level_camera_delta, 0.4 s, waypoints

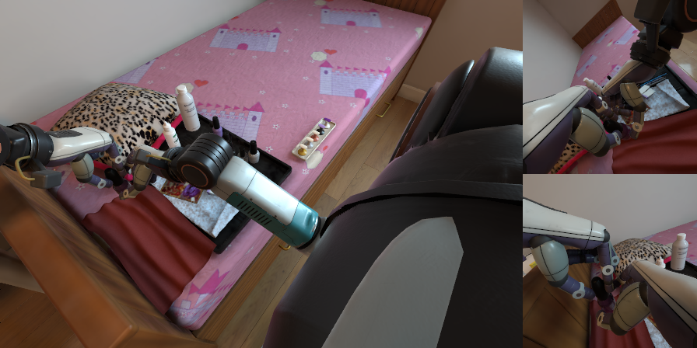R -282 422 283, -72 59 -35, -42 3 91, 19, tips 15 21 122, 15 74 123, 6 36 87, -9 31 78, -18 32 70. L -286 387 281, -1 100 0, -34 0 -94, 16, tips 15 -31 122, 24 -60 122, 7 -63 123, -8 -29 64, -17 -31 57. Camera 614, 0 81 59, 100 0 0

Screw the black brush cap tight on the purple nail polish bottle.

R499500498500500500494t500505500i500495500m500500500r500500499l500500500 L501500501500500500485t501486496i498505499m499508497r500500498l501500502
